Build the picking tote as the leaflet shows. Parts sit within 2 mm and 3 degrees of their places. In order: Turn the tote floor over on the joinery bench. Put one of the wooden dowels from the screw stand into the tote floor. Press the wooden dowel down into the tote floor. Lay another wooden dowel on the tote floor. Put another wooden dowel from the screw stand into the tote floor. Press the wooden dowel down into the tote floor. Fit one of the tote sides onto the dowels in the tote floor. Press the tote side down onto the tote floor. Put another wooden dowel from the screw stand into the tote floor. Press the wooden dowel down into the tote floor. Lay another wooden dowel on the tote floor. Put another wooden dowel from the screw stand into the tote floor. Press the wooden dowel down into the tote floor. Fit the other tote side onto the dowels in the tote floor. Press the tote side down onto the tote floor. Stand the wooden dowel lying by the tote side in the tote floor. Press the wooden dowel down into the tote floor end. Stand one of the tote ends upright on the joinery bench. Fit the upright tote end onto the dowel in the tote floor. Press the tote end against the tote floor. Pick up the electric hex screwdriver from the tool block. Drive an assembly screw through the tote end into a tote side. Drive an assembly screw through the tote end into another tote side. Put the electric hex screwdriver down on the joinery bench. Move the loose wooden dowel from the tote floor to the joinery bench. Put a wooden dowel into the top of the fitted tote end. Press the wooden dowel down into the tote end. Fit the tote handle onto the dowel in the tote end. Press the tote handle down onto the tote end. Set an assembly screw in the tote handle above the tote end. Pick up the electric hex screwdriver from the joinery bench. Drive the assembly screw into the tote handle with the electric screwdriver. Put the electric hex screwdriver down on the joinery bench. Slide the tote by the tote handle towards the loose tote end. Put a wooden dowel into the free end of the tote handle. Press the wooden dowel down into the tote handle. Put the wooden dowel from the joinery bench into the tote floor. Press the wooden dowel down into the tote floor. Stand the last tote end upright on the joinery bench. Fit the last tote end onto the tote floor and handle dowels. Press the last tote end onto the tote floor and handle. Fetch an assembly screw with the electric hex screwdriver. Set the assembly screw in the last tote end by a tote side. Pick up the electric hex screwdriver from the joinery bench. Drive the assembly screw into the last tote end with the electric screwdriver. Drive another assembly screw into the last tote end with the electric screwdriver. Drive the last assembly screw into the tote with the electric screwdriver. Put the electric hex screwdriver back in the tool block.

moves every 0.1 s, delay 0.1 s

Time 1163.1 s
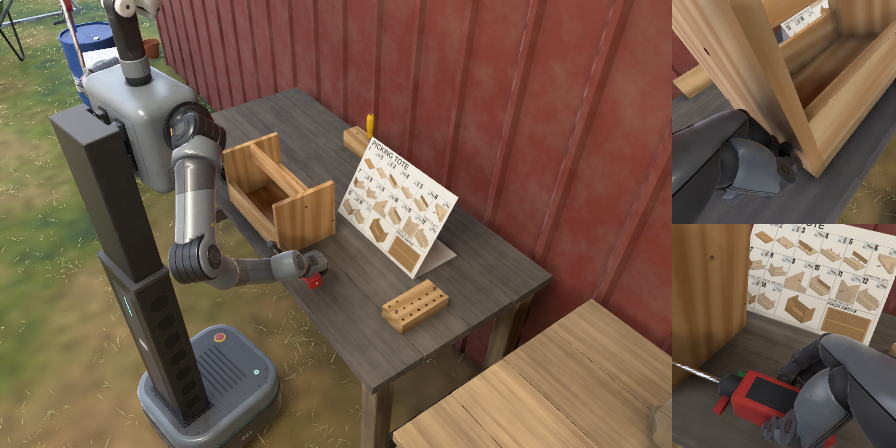C541 R476800538478591536582497557035t517519624i526570624m506571624r485571620e426703451 L395807657504597477402500481000t537435602i525455564m506459565r487462559e306699649

Rr498496499
Ri498471490r498496500 Lt501496498
Rr498496500
Rr498496500
Rr498495499
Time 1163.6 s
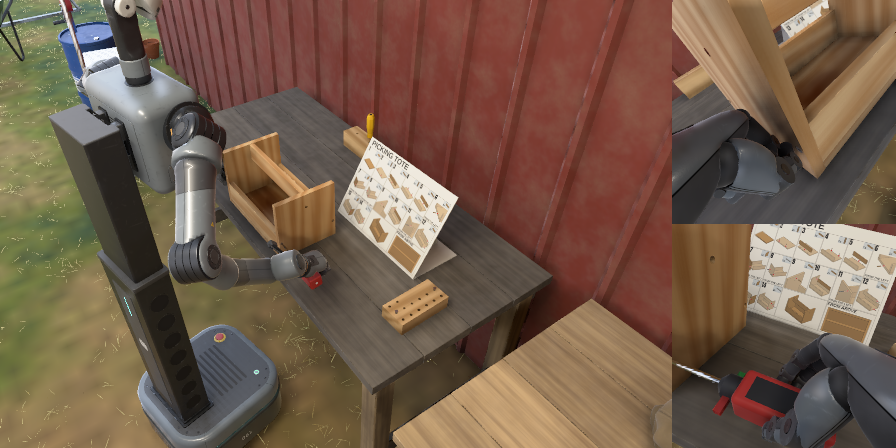C541 R476800539478591536582497558035t517519624i526570624m506571624r485572620e426703451 L395807657504597477402500481000t537435602i525455564m506459565r487462559e306699649

Rr498495499
Rr498495499 Lt501497497
R497500503m500487497r498496499
Rr497496500
Rr497496500
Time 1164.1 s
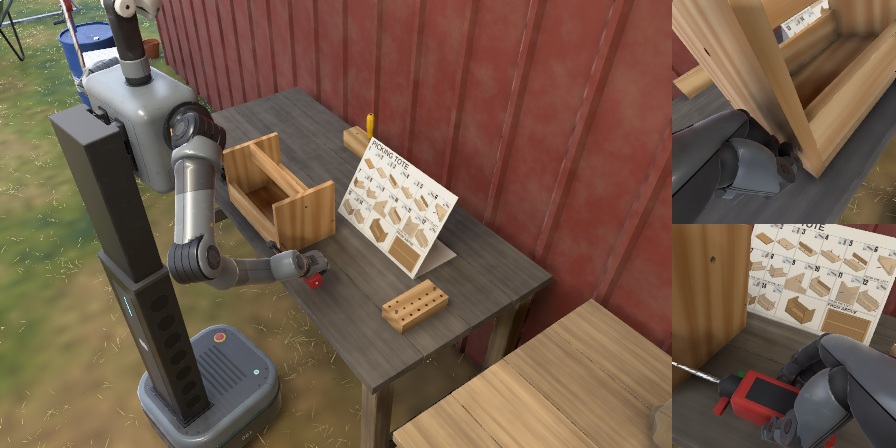C541 R476800539479591537582496558036t517518624i526570624m506571624r485571620e426703451 L394807657504597477402500481000t537435602i525455564m506459565r487462559e306699649

R497500504r497496500 Lt502497498
Rr497495499
Rr498495499
Rr498495499
Rr497495499
Rr497495499
Rr497496499
Rr497496500
Rr497496500
Rr497495500
Rr497495499 Lt501497498
R496499504r498495499
Rr498495499
Rr497495499
Rr497495499 Lt501496498
